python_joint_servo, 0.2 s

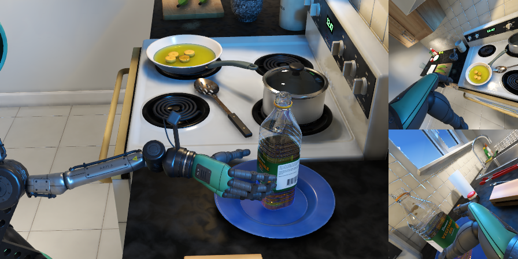R joints -12 22 41 97 -38 -31 145, 371 -726 1026, 89 -43 -16, -43 -90 7, 96, tips 15 -12 123, 21 106 124, 4 106 125, -13 107 122, -27 101 104. L joints 110 11 -56 80 64 -115 58, 466 -9 1389, 0 0 -100, -100 0 0, 96, tips 15 12 123, 21 -106 124, 4 -106 125, -13 -107 122, -28 -104 102. Torso joints 344. Camera -344 -1245 1712, 59 58 -56, 69 -72 -2
right.servo_j([-0.211, 0.389, 0.722, 1.689, -0.666, -0.548, 2.523])
right.gripper.move(0.096)
right.move_thumb(0.015, -0.012, 0.123)
right.move_index(0.021, 0.106, 0.124)
right.move_middle(0.004, 0.106, 0.125)
right.move_ring(-0.013, 0.107, 0.122)
right.move_little(-0.027, 0.101, 0.104)
left.servo_j([1.921, 0.183, -0.972, 1.404, 1.119, -2.009, 1.020])
left.gripper.move(0.096)
left.move_thumb(0.015, 0.012, 0.123)
left.move_index(0.021, -0.106, 0.124)
left.move_middle(0.004, -0.106, 0.125)
left.move_ring(-0.013, -0.107, 0.122)
left.move_little(-0.028, -0.104, 0.102)
torso.move(0.344)

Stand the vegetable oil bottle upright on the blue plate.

right.servo_j([-0.350, 0.345, 0.774, 1.849, -0.592, -0.579, 2.500])
right.move_thumb(0.015, -0.013, 0.123)
right.move_little(-0.028, 0.104, 0.102)
